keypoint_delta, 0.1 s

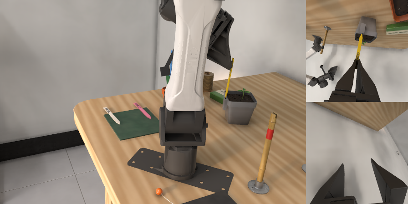R 656 82 496, 13 53 84, -94 -20 27, 75. L 177 225 695, 86 50 -5, 6 -1 100, 8. Camera 375, 1 42 91, 100 -3 0

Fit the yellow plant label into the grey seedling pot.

R500500500 L500503500499500494500500509
